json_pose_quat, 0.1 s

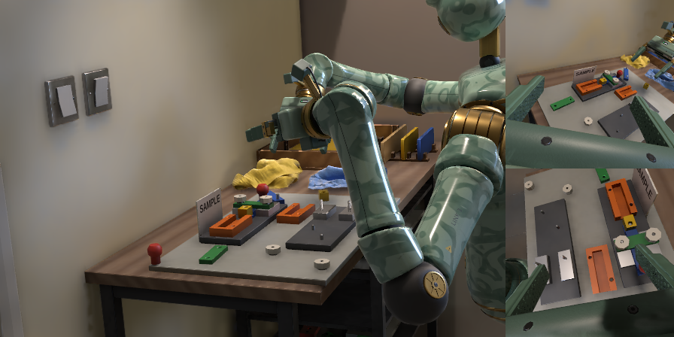R 546 -101 1020, 1 67 -74, 100 -2 -1, 110. L 423 294 1134, 76 -60 -27, -62 -78 0, 110. Base. Camera -116 1630 1394, 40 -89 -22, -92 -40 -7
{"right": {"position": [0.546, -0.101, 1.020], "rotation": [0.252, -0.667, -0.653, -0.253], "gripper": 0.110}, "left": {"position": [0.423, 0.294, 1.134], "rotation": [0.197, 0.752, -0.263, 0.572], "gripper": 0.110}, "base": [0.000, 0.000, 0.000]}

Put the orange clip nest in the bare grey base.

{"right": {"position": [0.554, -0.107, 1.009], "rotation": [0.235, -0.673, -0.658, -0.243]}}
